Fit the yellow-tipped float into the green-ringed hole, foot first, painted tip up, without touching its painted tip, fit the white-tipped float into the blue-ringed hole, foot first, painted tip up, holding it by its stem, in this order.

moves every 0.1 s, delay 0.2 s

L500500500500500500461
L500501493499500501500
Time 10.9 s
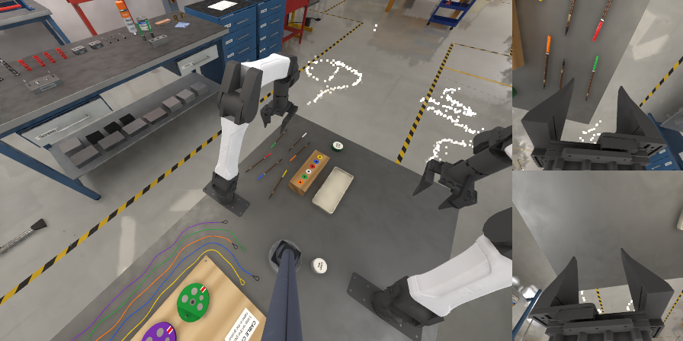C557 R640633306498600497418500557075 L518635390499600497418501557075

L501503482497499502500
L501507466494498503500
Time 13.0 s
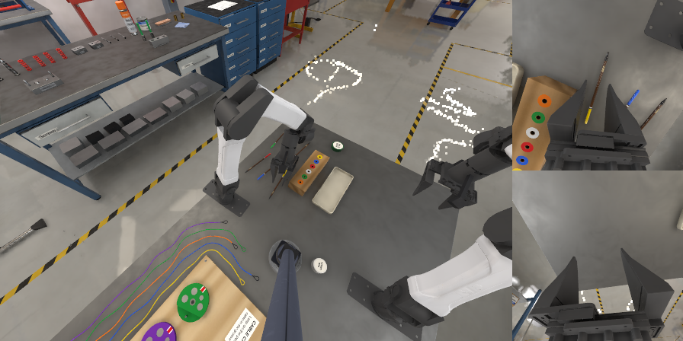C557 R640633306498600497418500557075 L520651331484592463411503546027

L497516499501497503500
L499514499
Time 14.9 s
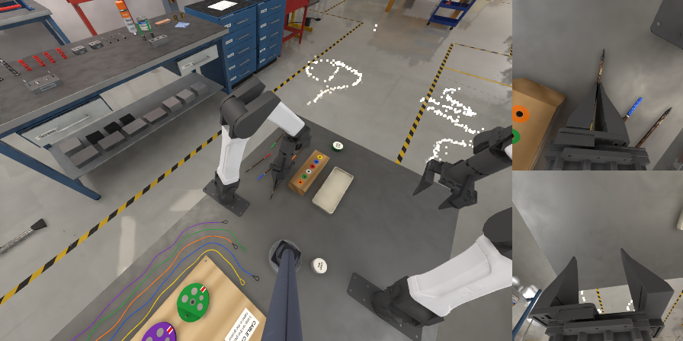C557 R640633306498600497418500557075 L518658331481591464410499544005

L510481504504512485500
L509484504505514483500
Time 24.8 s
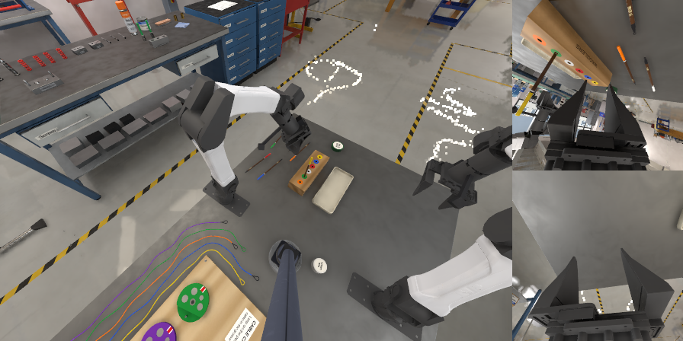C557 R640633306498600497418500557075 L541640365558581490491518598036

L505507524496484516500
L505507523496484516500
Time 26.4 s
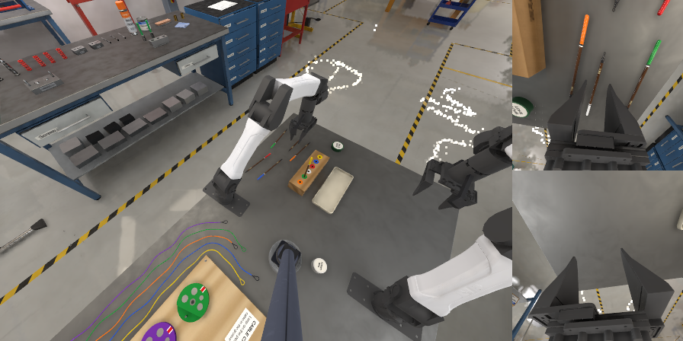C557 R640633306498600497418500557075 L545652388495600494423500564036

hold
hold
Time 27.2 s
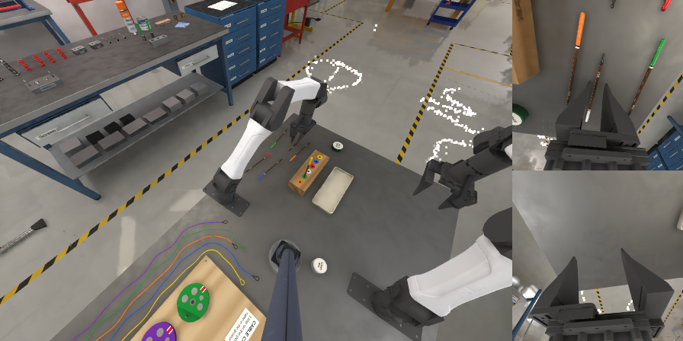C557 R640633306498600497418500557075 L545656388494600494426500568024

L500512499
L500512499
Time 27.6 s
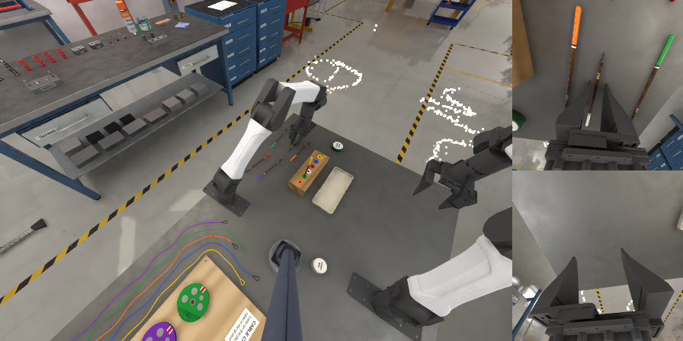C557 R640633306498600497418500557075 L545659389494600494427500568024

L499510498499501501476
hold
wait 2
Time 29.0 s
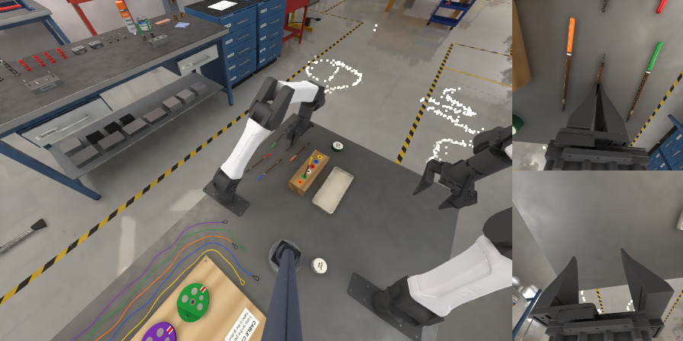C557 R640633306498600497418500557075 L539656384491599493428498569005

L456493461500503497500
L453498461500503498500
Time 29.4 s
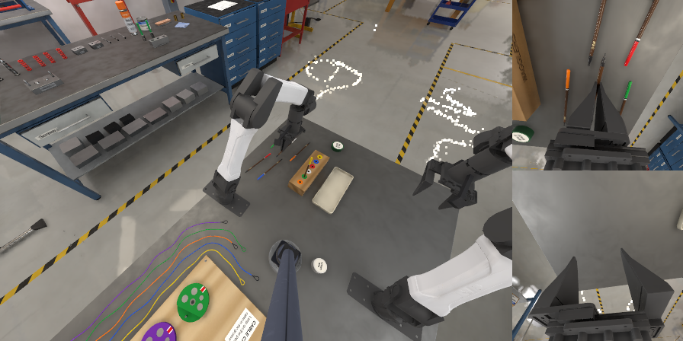C557 R640633306498600497418500557075 L525654373494600494430500571005

L477509482
L485510490500501500500
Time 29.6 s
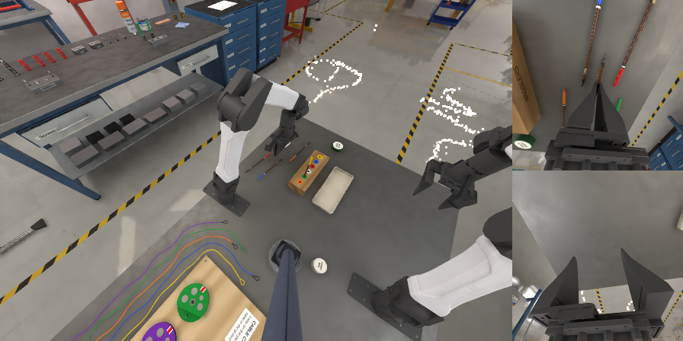C557 R640633306498600497418500557075 L518655367494600494430500572005

L491511496500501500500
L495510498
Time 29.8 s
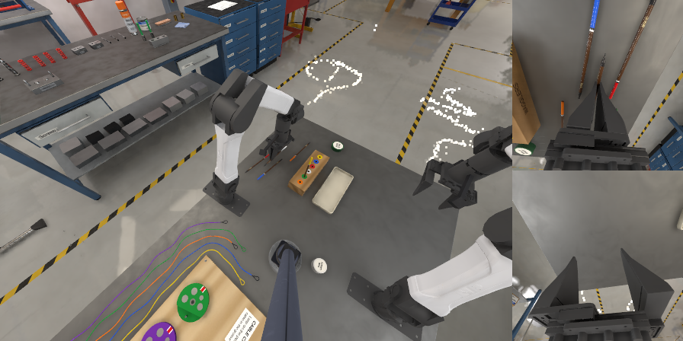C557 R640633306498600497418500557075 L515657365494600494431500572005

L498506499
hold
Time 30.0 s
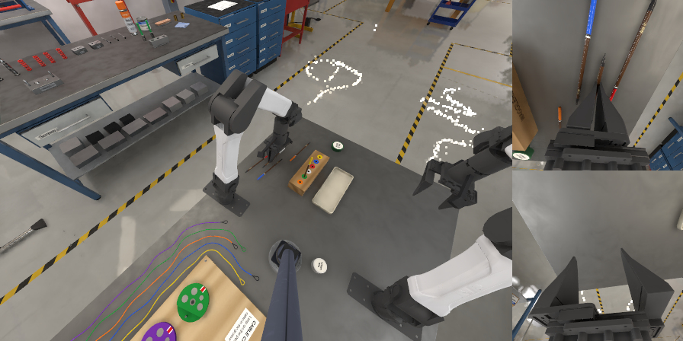C557 R640633306498600497418500557075 L514659364494600494431500573005

hold
L498503500500500500522
hold
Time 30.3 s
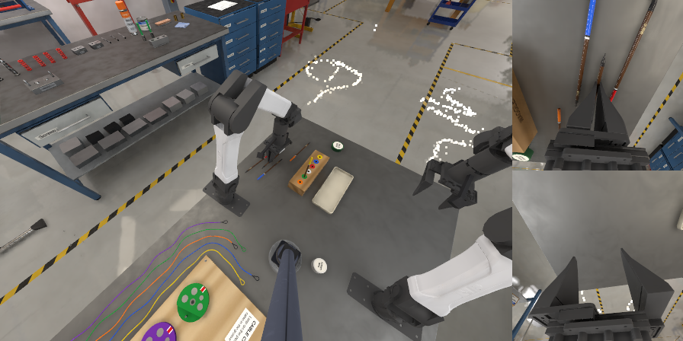C557 R640633306498600497418500557075 L514659364494600494431500573005

hold
hold
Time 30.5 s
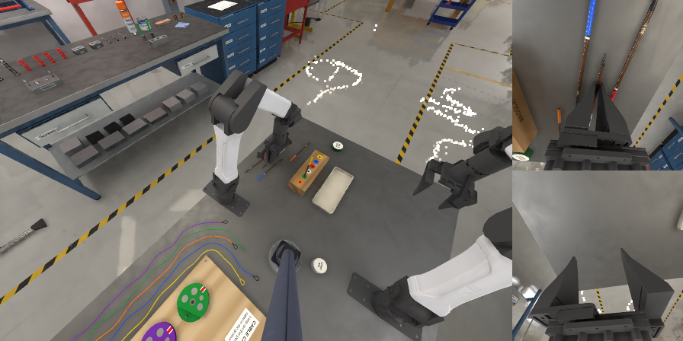C557 R640633306498600497418500557075 L515659363497600491431504572026

L494499506503501504500
L495491506501501505500
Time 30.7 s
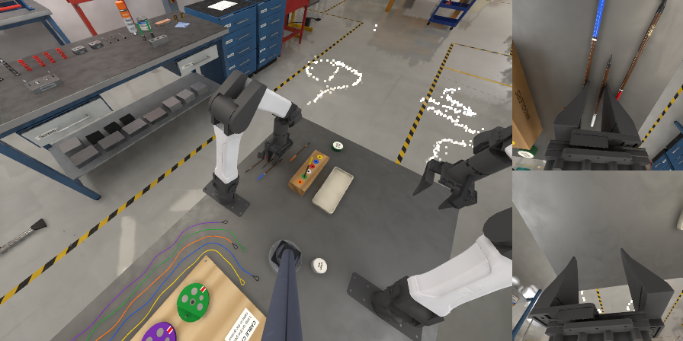C557 R640633306498600497418500557075 L515659363497600491431504572026

L498486506498500508500
L501486507493500512500
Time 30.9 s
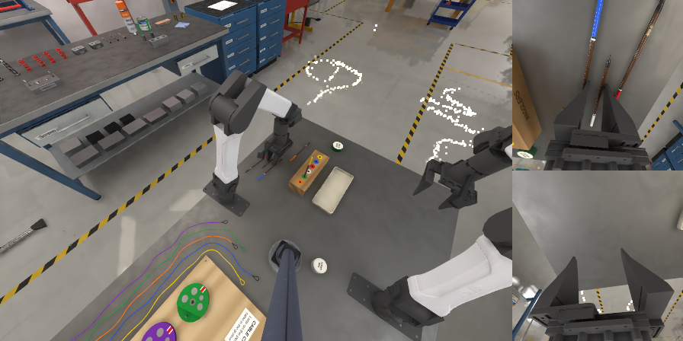C557 R640633306498600497418500557075 L515658363494599491431503573027

L502490507490500514500
L501494505488501515500
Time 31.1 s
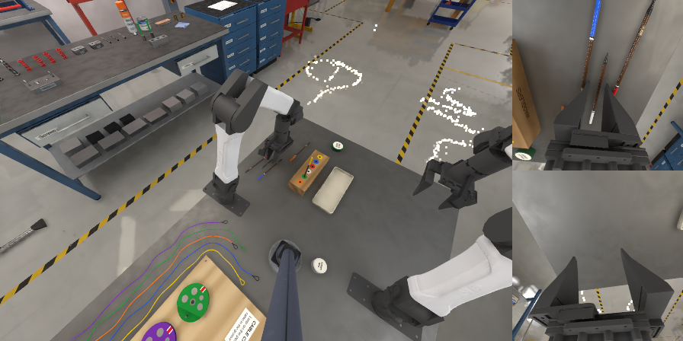C557 R640633306498600497418500557075 L515655364488598487431501572027

L499496504490500513500
L499497502492500509500
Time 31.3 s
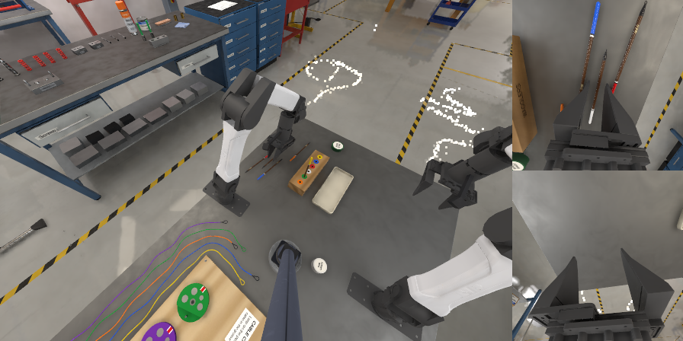C557 R640633306498600497418500557075 L515653365479595479431501573027

L500498502495500505500
L500499502
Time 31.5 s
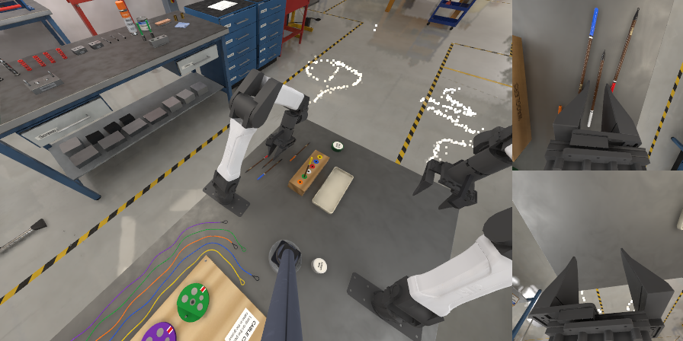C557 R640633306498600497418500557075 L515653365473593474431500572027

hold
hold
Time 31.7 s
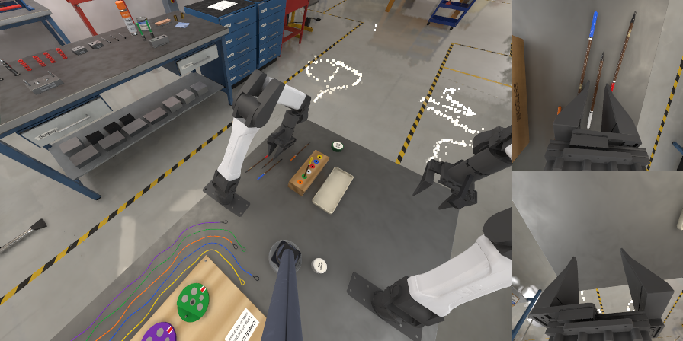C557 R640633306498600497418500557075 L515652365471592472431501572027

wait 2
L499507500500502501497
L499512500
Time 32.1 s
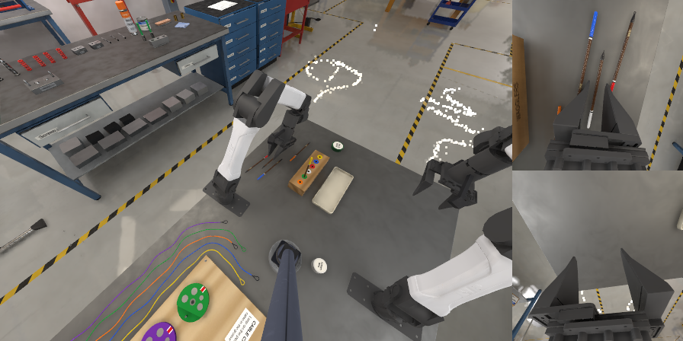C557 R640633306498600497418500557075 L515652365471592472431500573027

L498515500500502501500
L498513499
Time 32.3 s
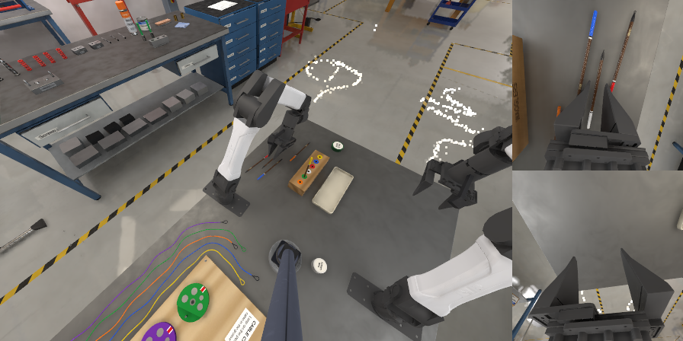C557 R640633306498600497418500557075 L515654365470592473432500573024

L499513499
L499512499
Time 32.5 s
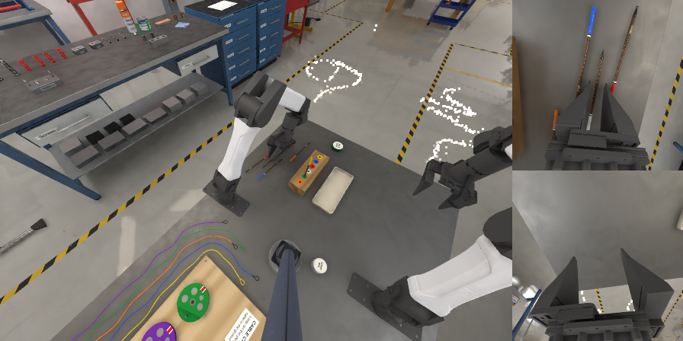C557 R640633306498600497418500557075 L515656365470592473433500574024

hold
L499507500
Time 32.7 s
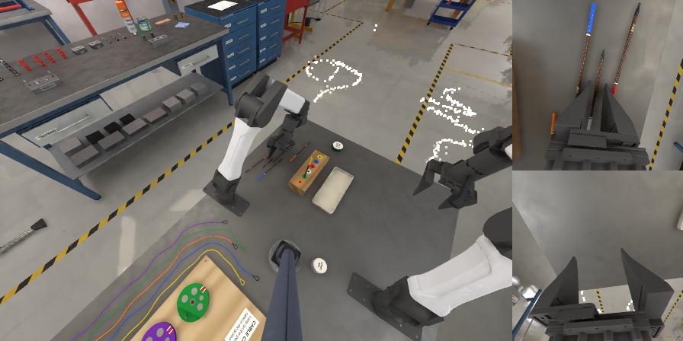C557 R640633306498600497418500557075 L515658365470591473432500574024

hold
hold
L499507500500501501476
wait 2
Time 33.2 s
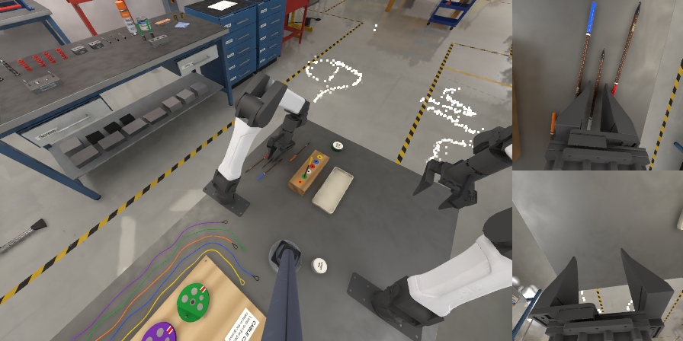C557 R640633306498600497418500557075 L515658365470591473432500574023

hold
hold
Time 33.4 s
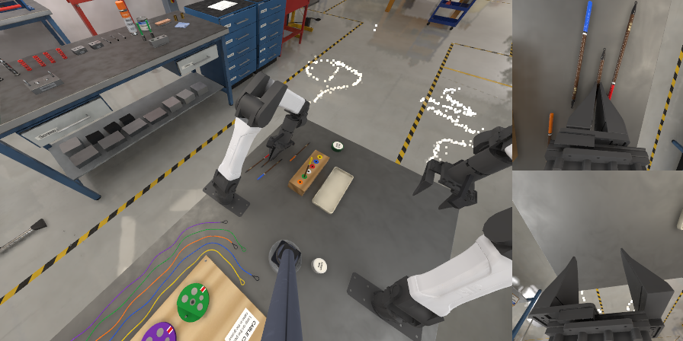C557 R640633306498600497418500557075 L514658366469591474433498574005

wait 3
L504498497499501497500
L507489497499503494500
L512484497501507489500
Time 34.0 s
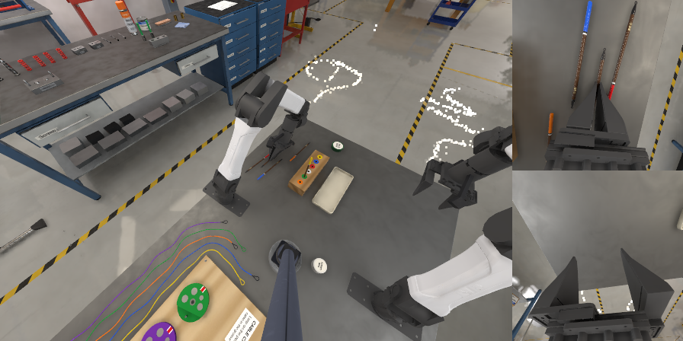C557 R640633306498600497418500557075 L515657366469592474433499575005

L517484498502510485500
L520486498503511482500
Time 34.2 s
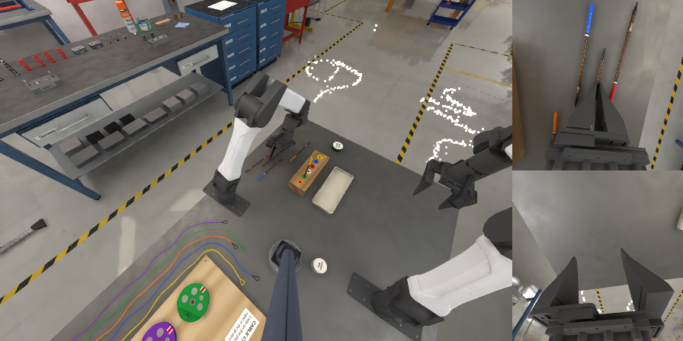C557 R640633306498600497418500557075 L516655365473593474436503577005

L520490498503512482500
L520491497503513482500
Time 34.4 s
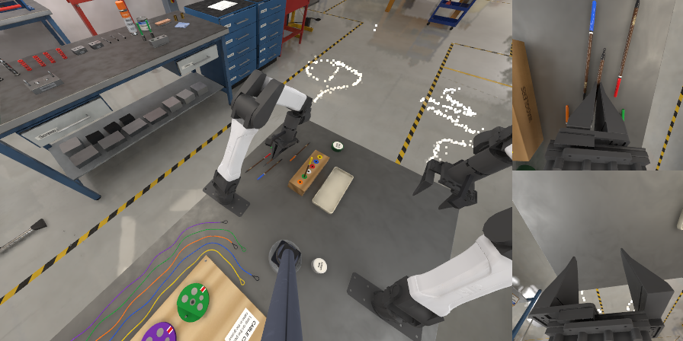C557 R640633306498600497418500557075 L520652365482596478442508581005

L521491496503513483500
L522490496503512483500
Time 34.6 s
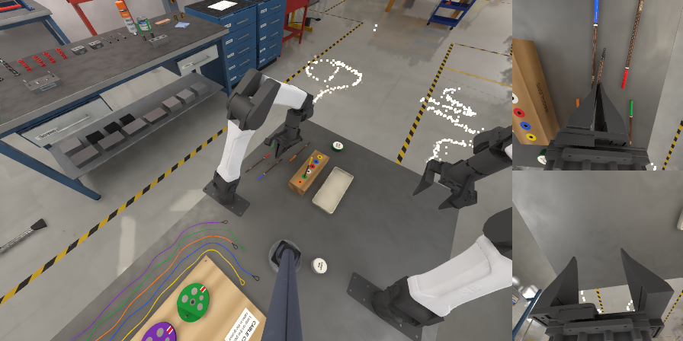C557 R640633306498600497418500557075 L524651365492598481450512586005

L524489497503512482500
L524488498503512482500
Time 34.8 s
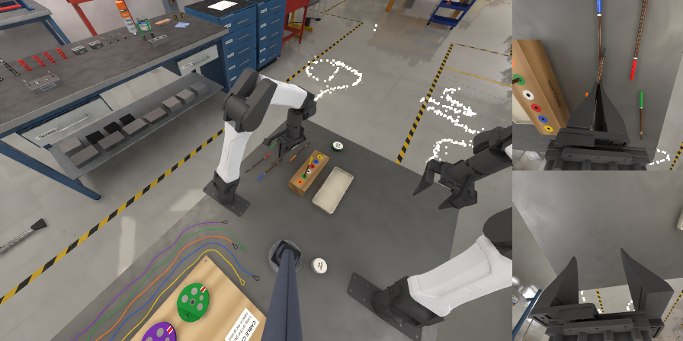C557 R640633306498600497418500557075 L528649364501599484459515590005

L525487498503513482500
L525485496503513483500
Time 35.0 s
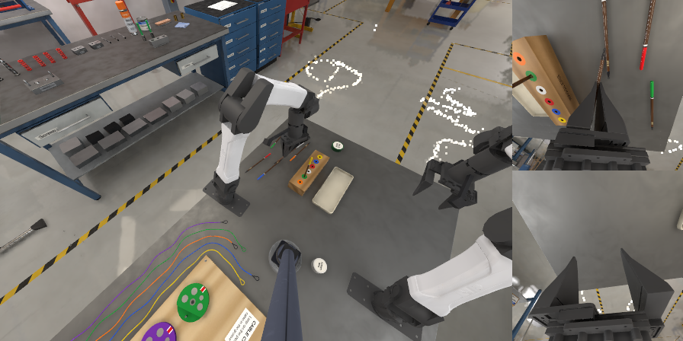C557 R640633306498600497418500557075 L532647364511598485468518593005

L526483495503513483500
L526482494503513482500
